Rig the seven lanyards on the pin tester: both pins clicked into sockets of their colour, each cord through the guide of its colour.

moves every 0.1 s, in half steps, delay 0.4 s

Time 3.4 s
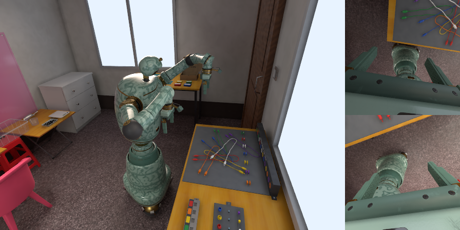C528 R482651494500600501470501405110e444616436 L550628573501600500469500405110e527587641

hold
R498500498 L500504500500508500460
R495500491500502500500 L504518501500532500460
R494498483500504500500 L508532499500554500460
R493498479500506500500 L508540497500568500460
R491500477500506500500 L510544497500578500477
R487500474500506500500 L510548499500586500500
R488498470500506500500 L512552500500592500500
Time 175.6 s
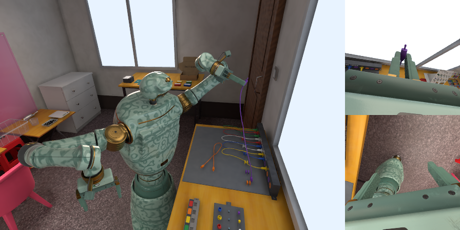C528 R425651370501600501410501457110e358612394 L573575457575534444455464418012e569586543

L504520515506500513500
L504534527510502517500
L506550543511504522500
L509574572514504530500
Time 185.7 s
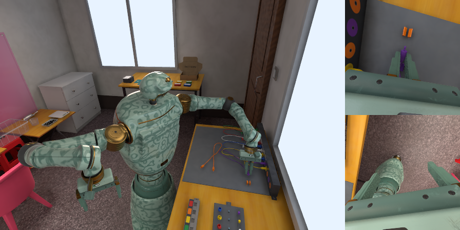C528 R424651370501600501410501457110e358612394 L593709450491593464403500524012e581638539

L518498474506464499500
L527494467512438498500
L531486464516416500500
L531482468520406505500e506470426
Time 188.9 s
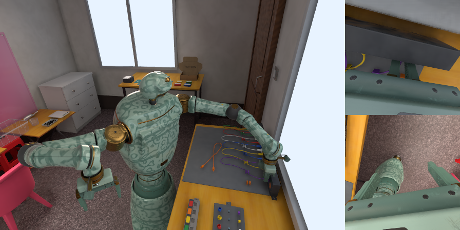C528 R424651370501600501410501457110e358612394 L612705437504600500476501403012e579633501

L500498500500500500500
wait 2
L498498502
L498498502500500500511
hold
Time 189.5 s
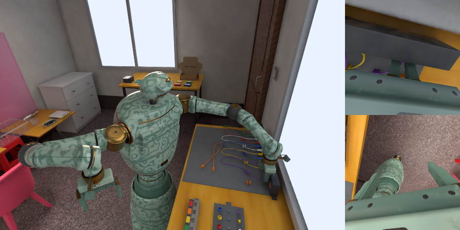C528 R425651370501600501410501457110e358612394 L612705437504600500476501403012e580633502

hold
hold
hold
L498492502
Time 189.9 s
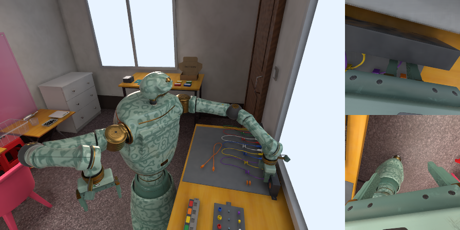C528 R425651370501600501410501457110e358612394 L612705437504600500475501403023e580633502

L494480503500502500503
L474462511500514500500
L451448522500530502500
L427460535502550502500
L407484544504568503500
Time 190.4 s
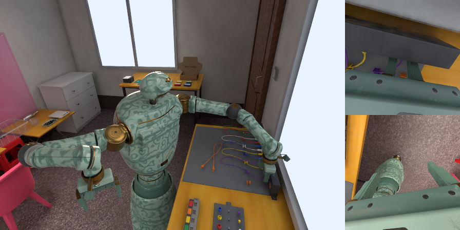C528 R425651370501600501410501457110e358612394 L611705437504600500476501403023e580633502

L390500552504584503500
L377506558503598504500
L371510559503602504500
L371512561503602504500
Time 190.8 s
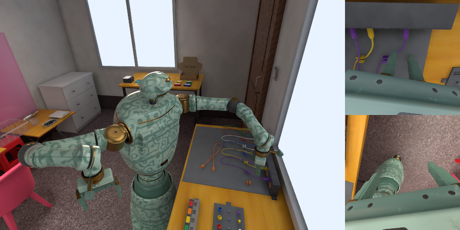C528 R424651370501600501410501457110e358612394 L599696443504600499450501414026e582627511

L379512556503592504500
L390514552501578504500
L405518544501560504500
L420520538501544504500e500510498
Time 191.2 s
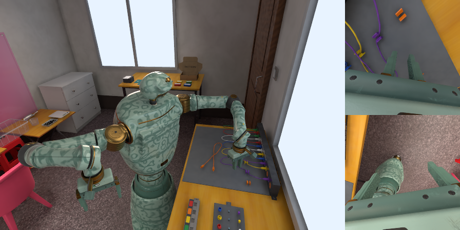C528 R424651370501600501410501457110e358612394 L574698454503600499405502467026e583628525

Re499492504 L450516524502524502500
L479506509
L496500503500502502500
hold
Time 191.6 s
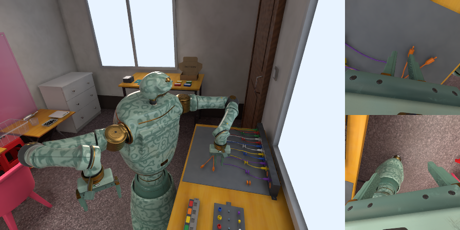C528 R424651370501600501410501457110e358612394 L552701465501600500402501519026e583632529

hold
hold
hold
L502528502500496498500
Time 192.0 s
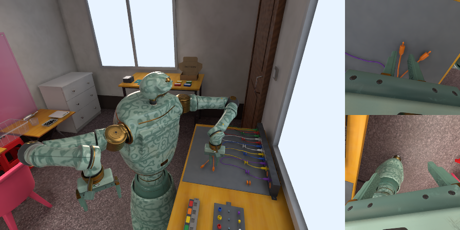C528 R424651370501600501410501457110e358611394 L547703467500600500404500526026e583632529

L503552504500492498500
L501548504500494500500
L502530502
L500514502
hold
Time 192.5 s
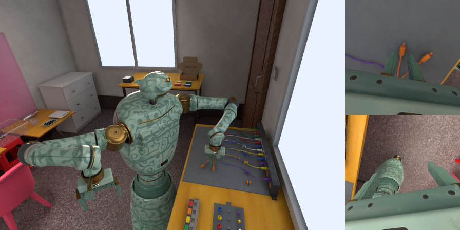C528 R424651370501600501410501457110e358611394 L547707467500600500403500525026e583634529

hold
L500500500500500500474
hold
hold
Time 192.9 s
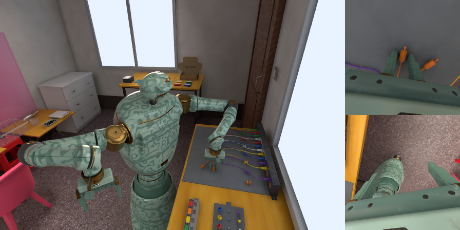C528 R424651370501600501410501457110e358611394 L548713467500600500403500523026e582638529

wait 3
L519466496500494500500
L538430491502490500500
L546406488502486500500
L546394488500482498500
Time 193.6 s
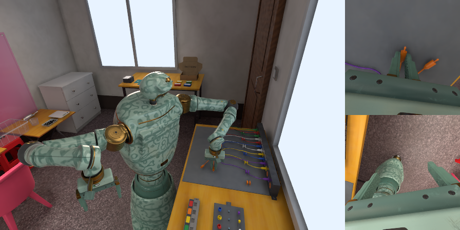C528 R424651370501600501410501457110e358611394 L548713467500600500403500523012e582638529

L537382493496478497500
L529372498490472497500
L524360499478462495500
L524348503469452492500
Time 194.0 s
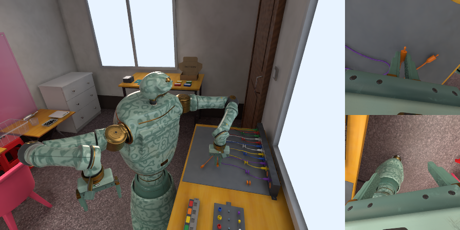C528 R424651370501600501410501457110e358611394 L554700466500600500401500516012e583631531

L523338507459448492500
L521334507452446494500
L517334508448446497500
L513336510447450501500
